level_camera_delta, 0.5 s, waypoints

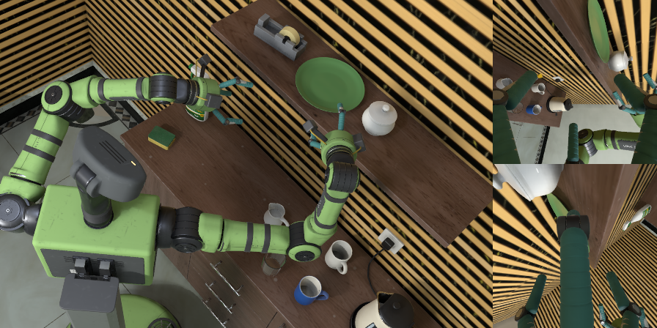R 389 1092 813, 12 39 92, 1 92 -39, 102. L 152 1131 894, 88 40 25, 36 -92 18, 102. Camera 1868, 12 84 52, 99 -14 0

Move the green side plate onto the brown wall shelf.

done
